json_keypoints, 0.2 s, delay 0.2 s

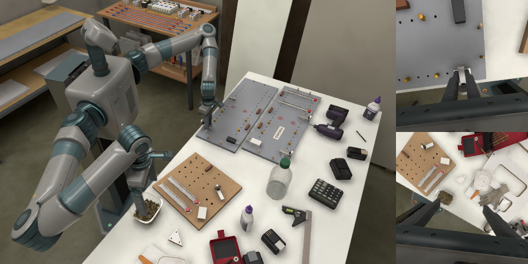R 424 -398 1165, 0 0 -100, 18 -98 0, 122. L 434 288 851, 0 0 -100, -24 -97 0, 18. Base. Camera 750 -828 1971, -23 67 -71, 95 30 -2
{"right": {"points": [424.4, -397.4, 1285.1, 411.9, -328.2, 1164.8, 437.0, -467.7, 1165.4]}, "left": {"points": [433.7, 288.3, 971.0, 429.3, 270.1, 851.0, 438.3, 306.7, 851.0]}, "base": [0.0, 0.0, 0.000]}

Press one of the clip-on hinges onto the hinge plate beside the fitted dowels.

{"right": {"points": [424.5, -397.6, 1284.8, 412.0, -328.4, 1164.5, 437.0, -467.9, 1165.1]}, "left": {"points": [434.0, 286.7, 966.8, 431.5, 277.1, 846.8, 436.3, 296.5, 846.8]}}
